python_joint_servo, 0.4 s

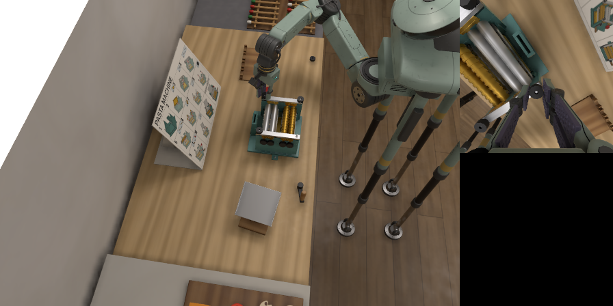R joints 55 114 -70 113 -60 98 9, 622 56 144, 0 0 -100, 82 -57 0, 23. Torso joints 549. Base. Camera 561 1107 1387, 10 -52 -85, -99 -16 -2
arm.servo_j([0.968, 1.986, -1.217, 1.970, -1.051, 1.707, 0.155])
arm.gripper.move(0.023)
torso.move(0.549)
base.move(0.000, 0.000, 0.000)

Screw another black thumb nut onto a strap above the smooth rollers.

arm.servo_j([0.967, 1.989, -1.219, 1.969, -1.048, 1.707, 1.125])
arm.gripper.move(0.000)
